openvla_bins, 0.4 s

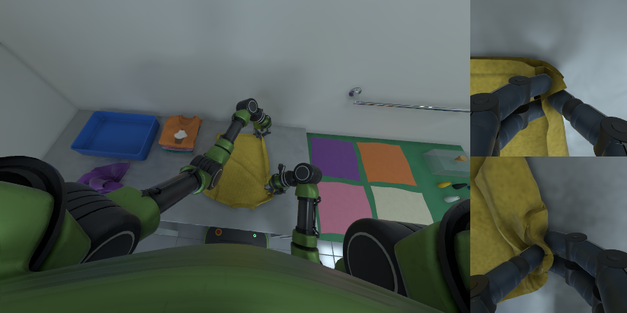R 186 161 770, 1 46 89, 100 6 -5, 0, tips 0 -11 145, 12 5 147, -12 4 148. L 148 -121 910, 12 41 90, 99 4 -14, 0, tips 0 7 146, 12 -6 147, -12 -6 146. Base. Head 5 62. Camera 784, 0 -47 -88

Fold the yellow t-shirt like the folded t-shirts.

105 121 115 132 147 125 0 128 128 128 128 128 128 128 128 128 126 128 129 128 127 121 0 128 128 128 128 128 128 128 128 128 128 128 128 128 128
